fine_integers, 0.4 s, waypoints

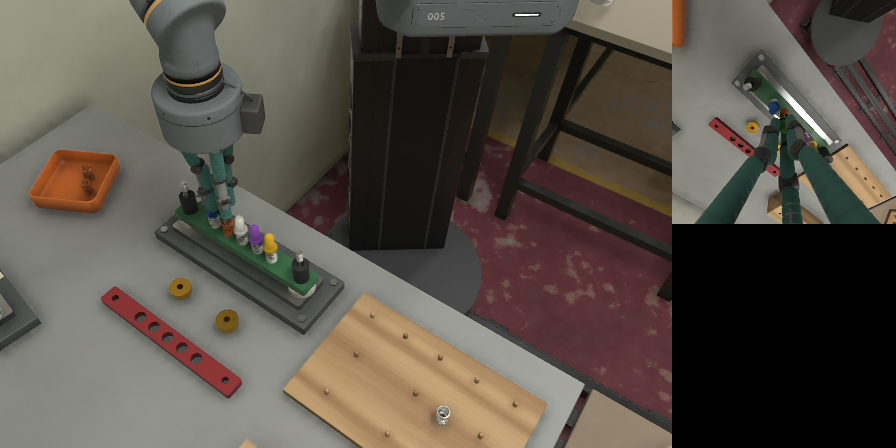R 385 -330 116, 0 0 -100, -79 61 0, 11. Base. Camera 940 -192 737, -64 2 -77, 3 100 0
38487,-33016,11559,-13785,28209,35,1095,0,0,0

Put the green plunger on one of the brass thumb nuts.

39375,-33426,17060,-13911,28443,62,352,11,10,-1
